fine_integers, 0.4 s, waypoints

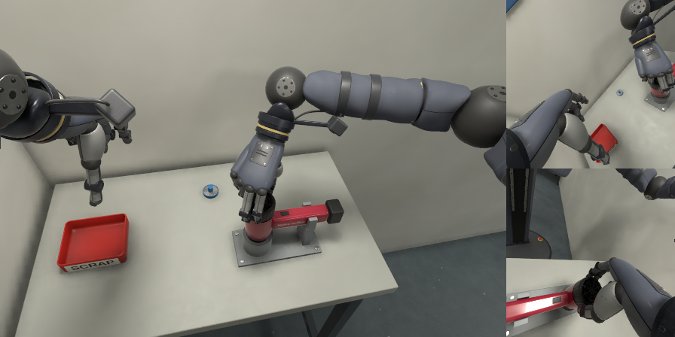R 541 -66 155, 0 1 -100, -49 87 1, 50, tips 15 13 125, 24 78 125, 7 79 125, -10 43 56, -22 42 51. L 619 149 316, 0 0 -100, -78 63 0, 72, tips 15 12 123, 15 -105 124, 6 -43 74, -10 -40 66, -21 -39 60. Base. Camera 248 171 658, 55 -40 -73, -56 -83 4
54113,-6570,15492,-7955,30359,121,5029,1541,1300,12452,2413,7766,12550,677,7891,12540,-971,4335,5572,-2195,4202,5090,61931,14950,31582,-13598,28317,-38,7165,1512,1230,12299,1503,-10543,12366,585,-4326,7442,-970,-4041,6621,-2136,-3882,5996,0,0,0

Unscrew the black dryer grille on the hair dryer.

54028,-6490,15558,-16613,26662,38,3528,1541,3500,12052,2213,6566,12350,659,6877,12321,-980,4358,5555,-2164,4204,5095,61943,14987,31643,-13590,28302,-67,7183,1509,1201,12308,1489,-10569,12415,583,-4324,7430,-1033,-4042,6565,-2061,-3859,6043,8,0,1
